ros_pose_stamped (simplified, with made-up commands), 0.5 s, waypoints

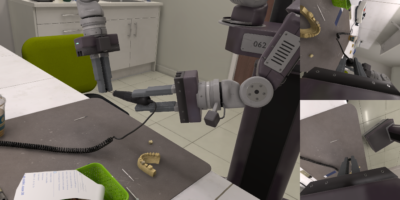R 399 -481 109, 12 30 -95, -90 43 2, 11. L 458 -342 129, 21 -95 -24, 9 -23 97, 26. Camera 966 -87 393, -83 -37 -42, -44 90 7
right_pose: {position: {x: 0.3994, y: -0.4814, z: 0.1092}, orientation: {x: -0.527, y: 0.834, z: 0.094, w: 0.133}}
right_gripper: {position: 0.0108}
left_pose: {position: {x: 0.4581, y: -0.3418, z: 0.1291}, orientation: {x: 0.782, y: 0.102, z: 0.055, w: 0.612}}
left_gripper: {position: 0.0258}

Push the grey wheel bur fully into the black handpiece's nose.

right_pose: {position: {x: 0.4069, y: -0.4775, z: 0.1093}, orientation: {x: -0.567, y: 0.803, z: 0.102, w: 0.149}}
right_gripper: {position: 0.0000}
left_pose: {position: {x: 0.4578, y: -0.3420, z: 0.1294}, orientation: {x: 0.781, y: 0.102, z: 0.056, w: 0.613}}
left_gripper: {position: 0.0001}
